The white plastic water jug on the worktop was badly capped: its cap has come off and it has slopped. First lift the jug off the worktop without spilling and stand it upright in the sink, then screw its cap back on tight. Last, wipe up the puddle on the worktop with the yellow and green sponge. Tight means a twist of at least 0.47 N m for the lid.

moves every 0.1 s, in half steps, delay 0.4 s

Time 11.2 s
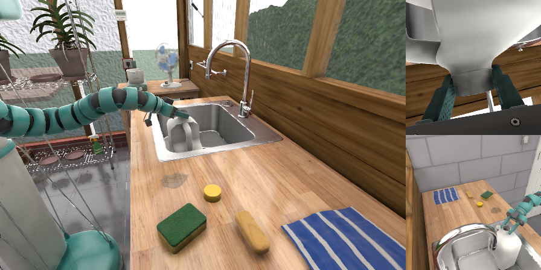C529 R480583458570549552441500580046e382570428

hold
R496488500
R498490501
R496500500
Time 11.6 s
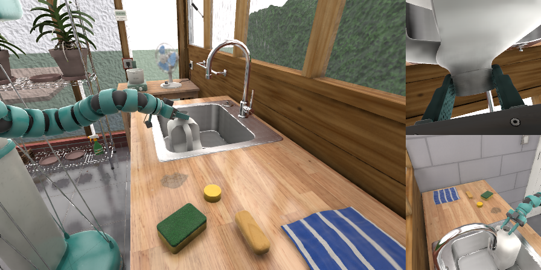C529 R480584458571548552441501580046e381571428

R494502501
R495500498
R495498498
R496500500
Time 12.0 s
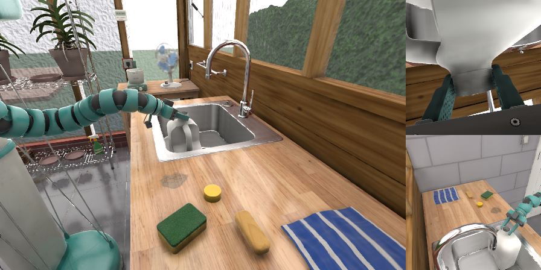C529 R480585458570549551441501580046e381571427

R494502501
R493506499
R496492500500500500500
hold
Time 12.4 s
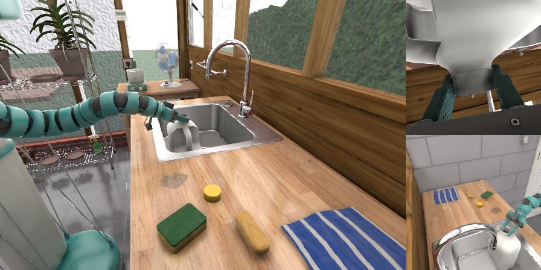C529 R480587458570549552440501580046e381572427

hold
hold
hold
hold
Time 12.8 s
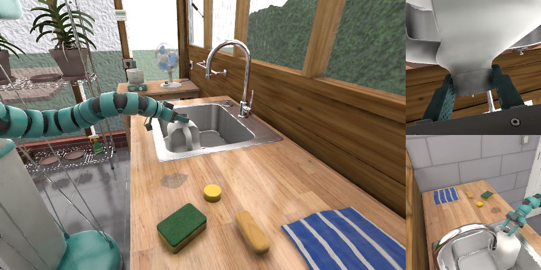C529 R480587458570549552440500580046e381573427

R494494501500500500522
R495502503
hold
hold
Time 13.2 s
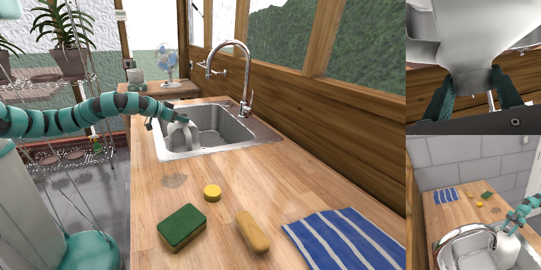C529 R480587458570549552441500580046e381572427

R496504502
R498504501
hold
hold
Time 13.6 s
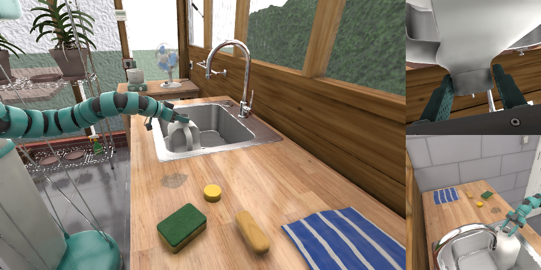C529 R480587458570549551441500581050e381572427

hold
hold
hold
R495498503
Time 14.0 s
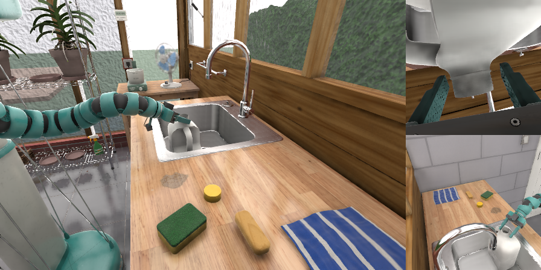C529 R480588458570549552441500580068e381573427

hold
hold
hold
R496488500
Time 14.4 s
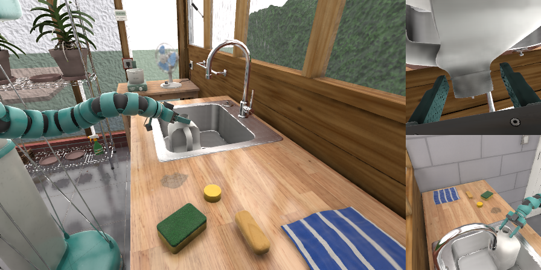C529 R480588458570549552441500580068e381573427

R495474496
R493458483499502503500
R495450466496506505506
R507464434493514508500
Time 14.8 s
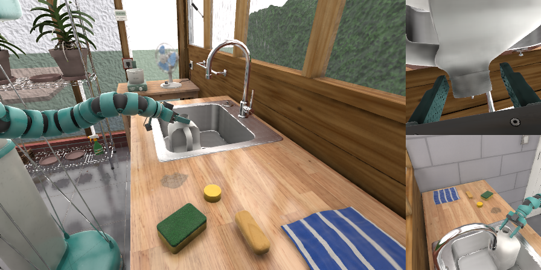C529 R479588458570550552441500580068e381573427

R516490409492520514500
R524510394493524515500
R526516393491526516500
R525518391491526516500e540490465
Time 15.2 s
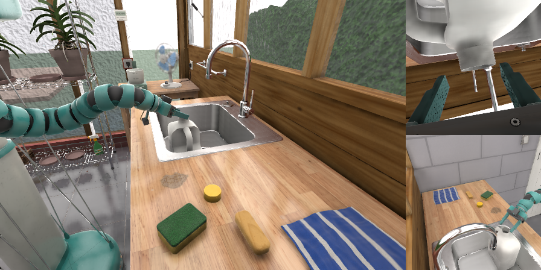C529 R479579452571552548443500582068e382569427

R524516394493524517500
R524516394493524517500
R524516394493524517500
R522518394493526517500
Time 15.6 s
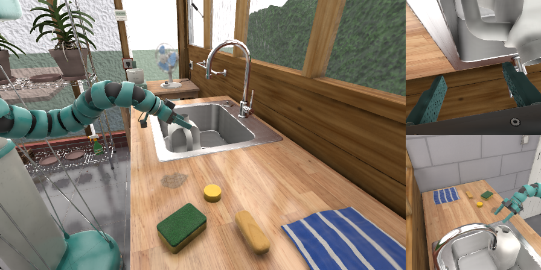C529 R484582430571563533458500591074e389567421

R520518395496526518500
R520516395496524518500
R522516394497524520500
R521518397499524519500
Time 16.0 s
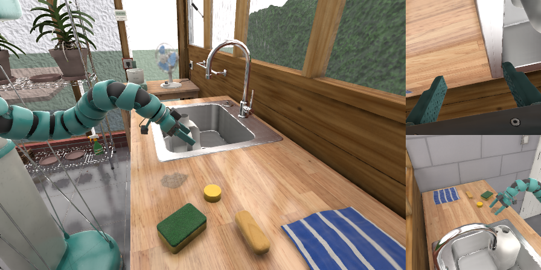C529 R490585410568571519473500596074e399565411

R520512398500524516500
R516512412499520514500
R511510428500518512500
R508506452500512509500
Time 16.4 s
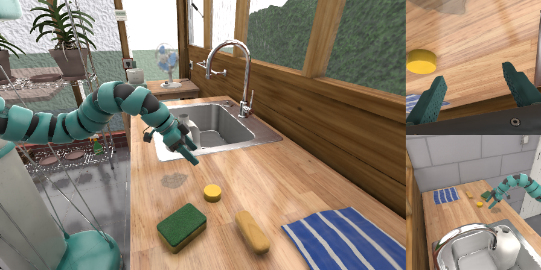C529 R496590385558581504493500600074e409562398

R503502473501508506500
R499502489
hold
R498496501
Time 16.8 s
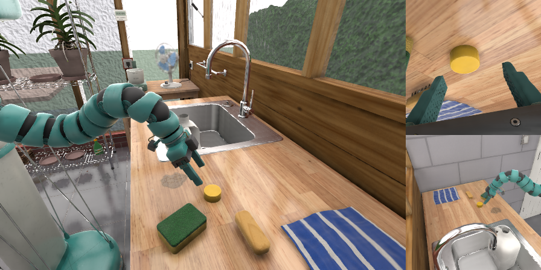C529 R499593368550586497506500600074e417559385

hold
hold
hold
hold
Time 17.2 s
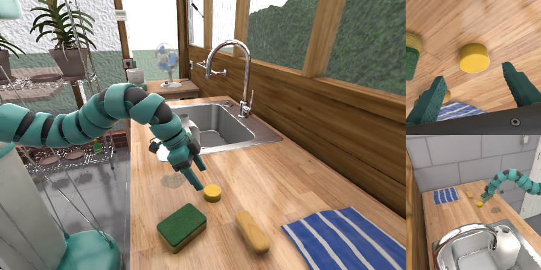C529 R500594364547588495510500600074e419557381

R497496504
hold
hold
hold
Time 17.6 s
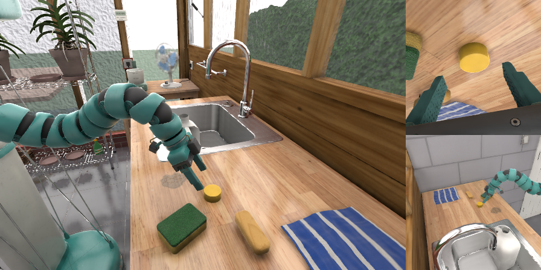C529 R500594364548588495510500600074e419557381

R501502502
R504510503
R510520501
R515526499
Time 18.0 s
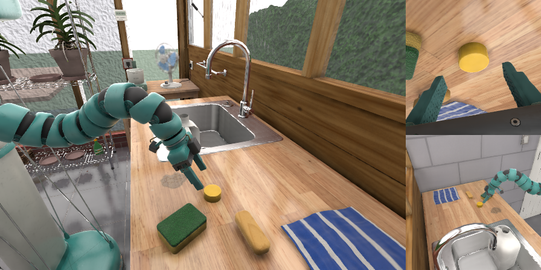C529 R500594364548588495510500600074e419557381

R520532498
R519540501
R518538499
R516532500
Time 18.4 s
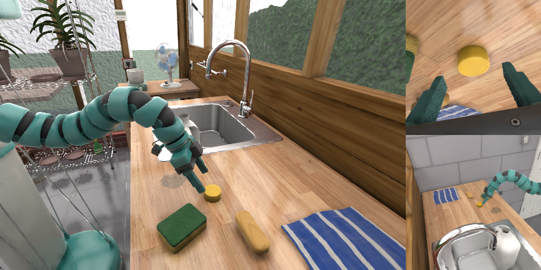C529 R502597364547588495510500600074e420558380

R510522501
R505512502
hold
R497502504
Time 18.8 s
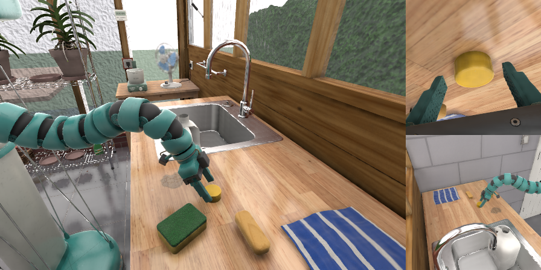C529 R506606364547588495510500600074e422560377

R497498504500500500493
hold
hold
R498498501500500500493
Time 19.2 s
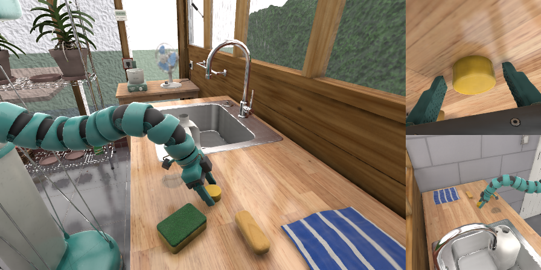C529 R508608363548588495510500600074e423560375

hold
R496498502500500500493
hold
R497498504499500498493
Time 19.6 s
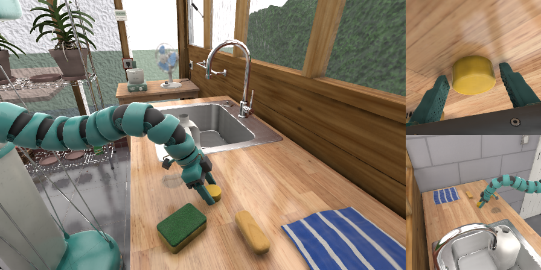C529 R508608364547588495510500599067e423560375

hold
R498498501500500500493
R498498501
hold
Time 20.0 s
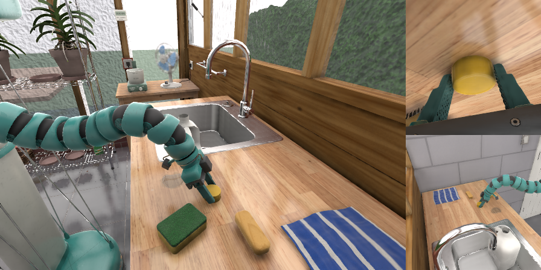C529 R508608363547588495510500599053e423560375

hold
R496490509500496500500
R494480515499494498500
R493460524499488498500
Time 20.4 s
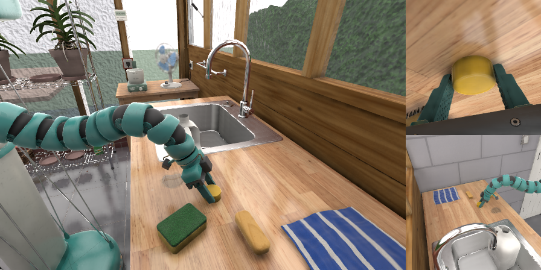C529 R508608363548588495510500599052e423560375

R491444534499482498500
R487428548501474497500
R482424562501466497500
R481428581500458496500
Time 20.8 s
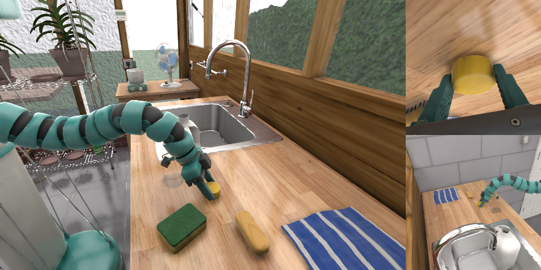C529 R508606365548588496508500600052e422560376

R476442593500452496500
R472456602501446493500
R470462608503442494500
R468464609503442494500e491472521
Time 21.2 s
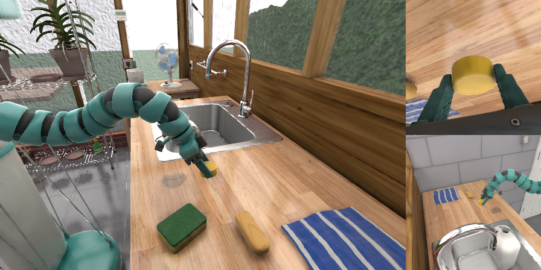C529 R505594374550587505490500599052e421555381

R467466607504442495500e493468517
R465466608504442495500e499464510
R465466606504442495500
R465462606507442496500
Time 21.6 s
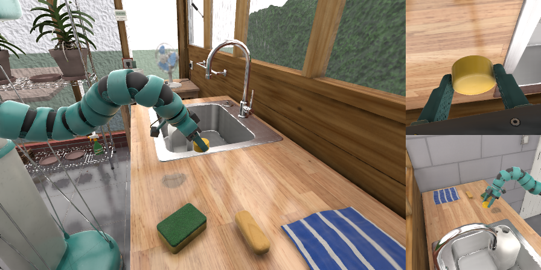C529 R499583397547584527449500586052e419552388

R465466606507442496500
R463476600507444496500
R465486594507448496500
R466500587506452499500
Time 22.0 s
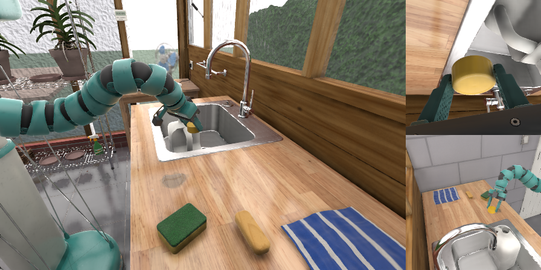C529 R492577419534582547419500558052e418545391

R468510579506456499500
R472514565506462499500e537468489
R475514555504468500500
R483510539503478501500
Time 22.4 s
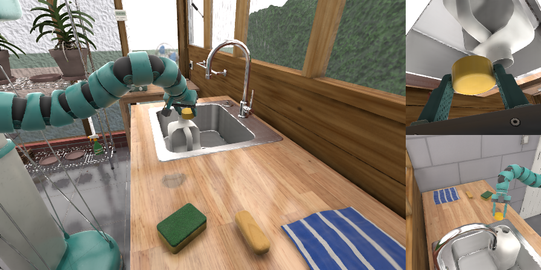C529 R485573438517579559404501526052e423539388

R488508527503486501500
R494500515502492499500
hold
hold
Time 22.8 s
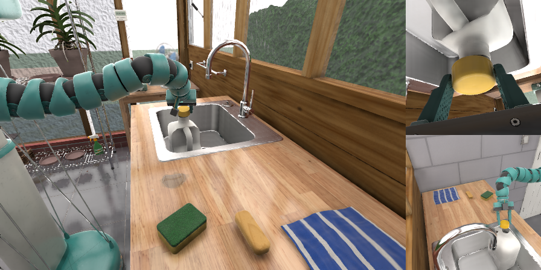C529 R479577453497577564400500496052e431532387

R496500502
hold
hold
R496498502
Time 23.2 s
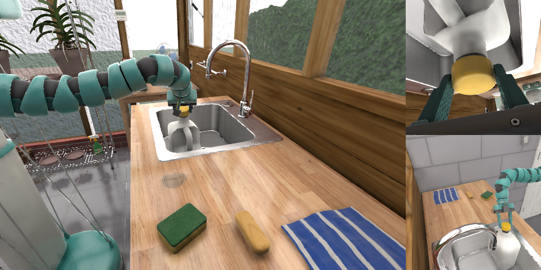C529 R478577455494576565400500491052e433532389

hold
hold
R496500502
R497502504
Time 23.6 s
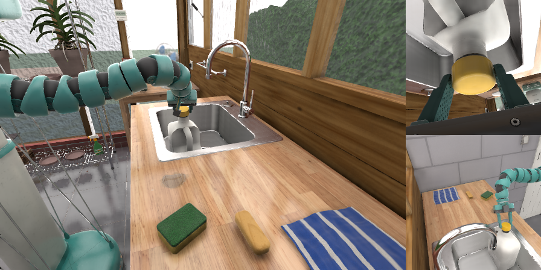C529 R478577455494576565400500491052e433532389

R499504503
R499508503
R498510501
R497508504
